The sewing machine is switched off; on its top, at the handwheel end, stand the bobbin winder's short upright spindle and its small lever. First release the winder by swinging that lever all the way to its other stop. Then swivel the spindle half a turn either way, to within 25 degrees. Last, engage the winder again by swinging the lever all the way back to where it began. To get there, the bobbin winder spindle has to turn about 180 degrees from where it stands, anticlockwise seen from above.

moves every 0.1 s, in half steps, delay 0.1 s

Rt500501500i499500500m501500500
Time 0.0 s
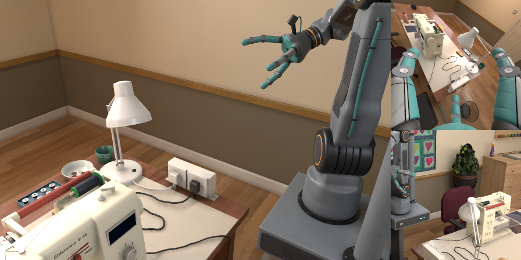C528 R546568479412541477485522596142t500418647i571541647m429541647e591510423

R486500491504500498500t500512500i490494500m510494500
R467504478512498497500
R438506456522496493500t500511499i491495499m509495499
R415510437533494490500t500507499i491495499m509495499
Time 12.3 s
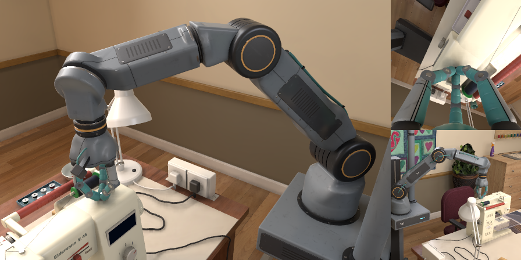C528 R449612390500600500410500544002t500491646i508504647m492504647e525539410

R502498502500368500500
R502498502500368500500
R502498502500368500500
R502498502500368500500
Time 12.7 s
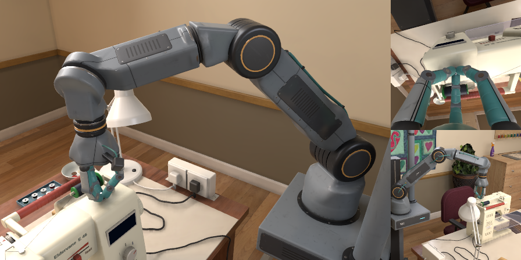C528 R449612390500600500405500468002t500491646i508504647m492504647e525539410

R502498500500368500500
R502498500500368502500
R502498500500374502500
R502498502500392500500
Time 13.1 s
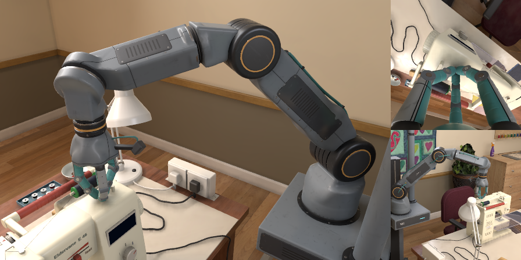C528 R449612390500600500454500411002t500491646i508504647m492504647e525539410

R502498502502416500500
R502498502502450500500
R502498502500476500500
Rt500502499i495497498m505498498
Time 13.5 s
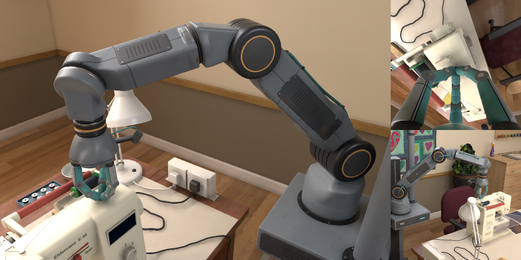C528 R449612390500600500498500400002t500491646i508504647m492505647e525539410

hold
hold
hold
Rt500501499i497499498m503499498
Rt500501500i499500500m501500500
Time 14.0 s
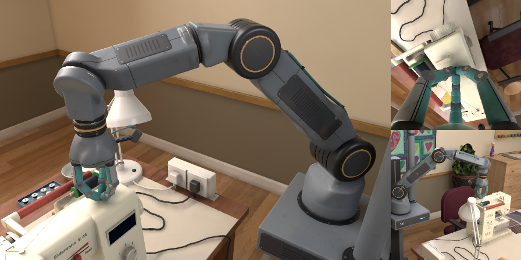C528 R449612390501600500500500400002t500491646i508504647m492505647e524539410

Rt500498500i502501500m498501500
Rt500496500i504502500m496502500
R502498500t500492500i508504500m493504500
Rt500494500i506504499
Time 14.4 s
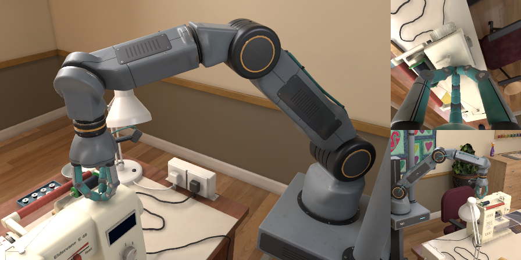C528 R449612390501600500499500400008t500488646i510506647m490506647e524539410

Rm496502500
Ri501501500m499501500
R502494502500500502500
R502486502
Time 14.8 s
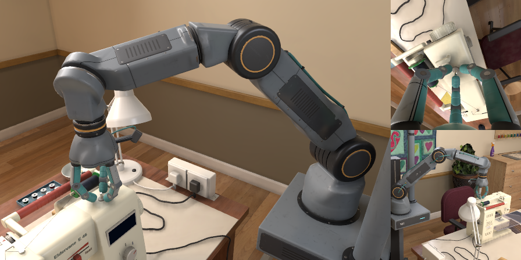C528 R449612390501600500499500400018t500483646i515509647m485509647e524539410

R502474506500498506500
R501460510497494514500
R501450518495490524500t500489501i509505500m491505500
R501446524496486532500t500477501i519511500m480511500
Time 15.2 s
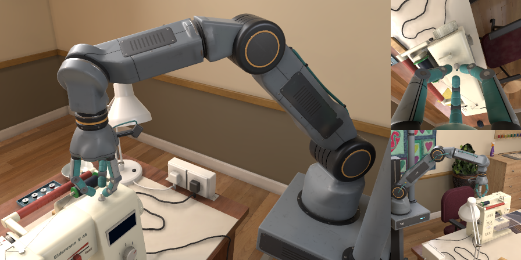C528 R449607391493600499502499400021t500481647i516509647m484509647e529535412

R501448526498484538500t500467500i528516500m471516500
R498454528500482540500t500464499i533519499m467519499
R498460528502482542500t500463499i535520499m466520499
R498466528504482542500t500468499i531518499m470518499
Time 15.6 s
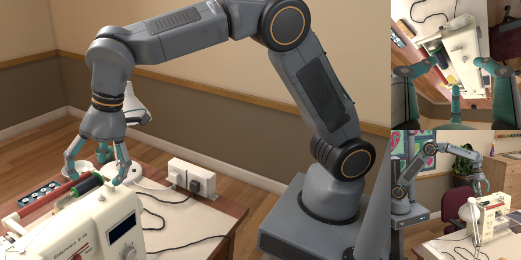C528 R448600395475597496511499401092t500445647i546526648m454526648e538527415

R499468526507484544500t500478499
R499472526512486543500i509505499m491505499
R499474526514486543500
R499478526516488541500
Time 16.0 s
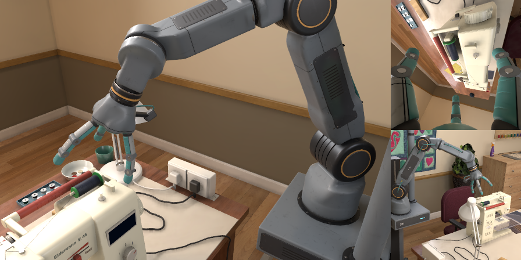C528 R446595399452587498520508402142t500417646i571541647m429541647e550520418

R497482524518488541500t500501500
R497484522520490539500
R497490518520492535500
R497492514518494531500
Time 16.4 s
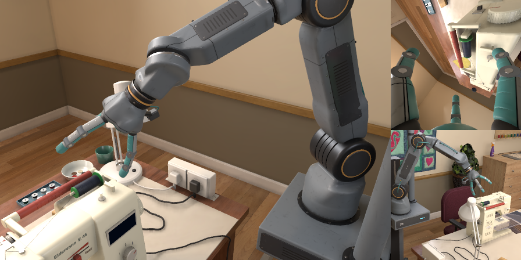C528 R445592404433574503522524406142t500418646i571541647m429541647e558517420

R495498512519494525500
R495502510517496523500
R494510506513496519500
R492520498507498512500
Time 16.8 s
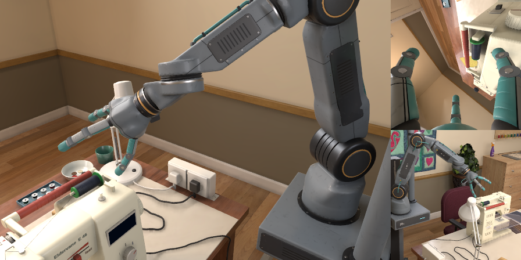C528 R444592406422563508521537410142t500418646i571541647m429541647e560516419

R490524491
R487520487502500504500
R483514483
R479506483
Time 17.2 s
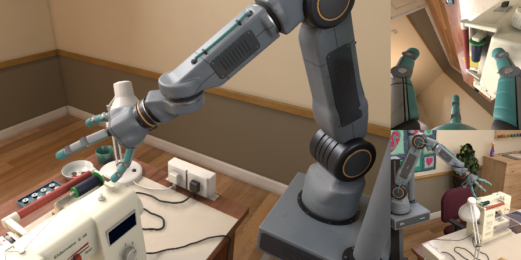C528 R442595404420559509520540411142t500418646i571541647m429541647e557517418

R479502483
R483498483
R489498485
hold
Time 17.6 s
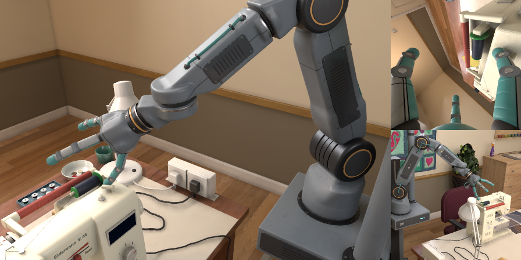C528 R438596401420559509520541411142t500418646i572541646m429541647e554519416

hold
hold
hold
R504484504
R510468507
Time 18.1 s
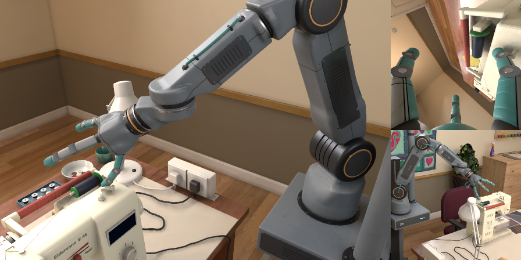C528 R438596400420559509520541411142t500418646i571541646m429541647e553519415

R526440507
R546420505
R572412496
R589418491
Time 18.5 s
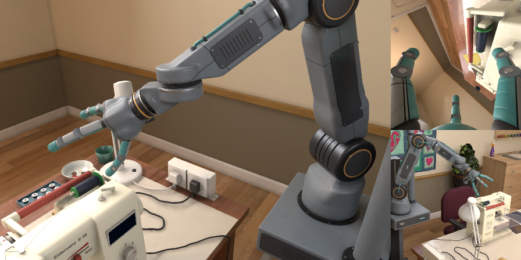C528 R444584400419558509520541411142t500418646i571541646m429541647e563515418

R587436487
R573452488
R548472493
hold
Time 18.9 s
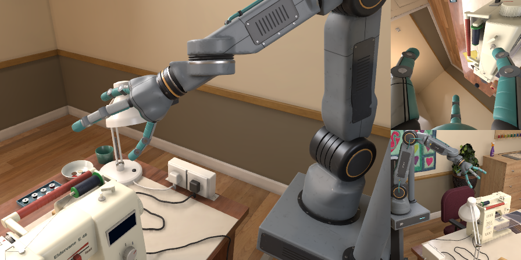C528 R456576398419558509520541411142t500418646i571541646m429541647e574512421

hold
hold
hold
hold
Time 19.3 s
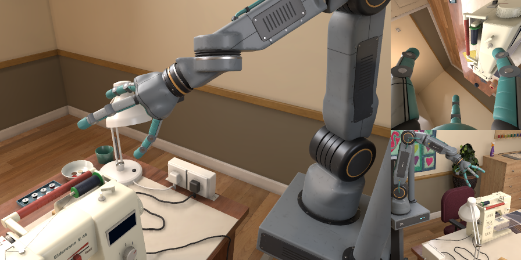C528 R458575398420559509520540411142t500418646i571541646m429541647e577512422

hold
hold
hold
hold
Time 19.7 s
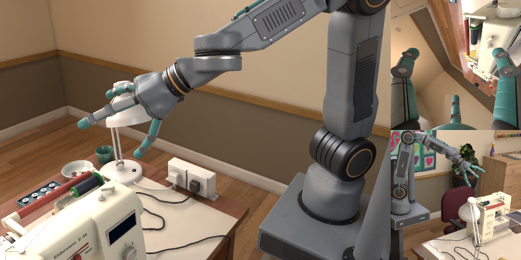C528 R458575398420559509520540411142t500418646i571541646m429541647e577512422

hold
hold
hold
hold
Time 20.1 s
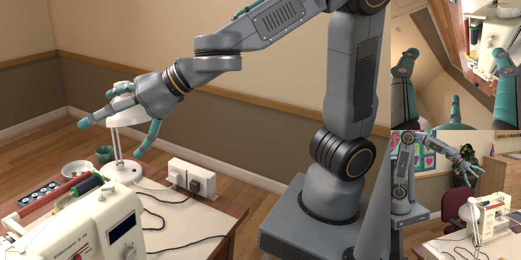C528 R458575398420559509520540411142t500418646i571541646m429541647e577512422

done
